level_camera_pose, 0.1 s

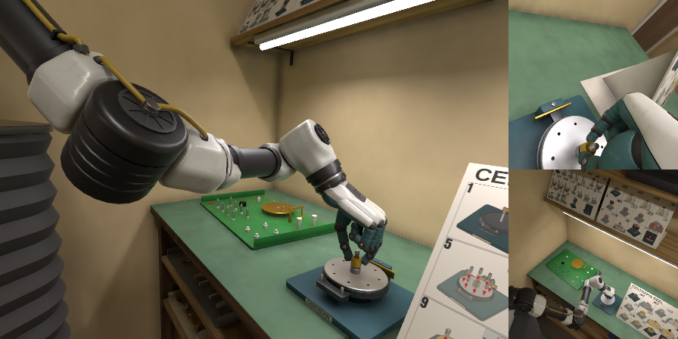R 195 243 474, 0 100 0, 90 0 -44, 5, tips 16 33 124, 16 59 125, 7 45 63, -10 43 56, -22 42 51. Base. Camera 323, 1 19 98, 100 -4 0
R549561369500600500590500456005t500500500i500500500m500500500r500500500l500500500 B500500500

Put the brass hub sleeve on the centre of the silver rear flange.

R549562369500600500590500456000t501513496i502488496l501500500
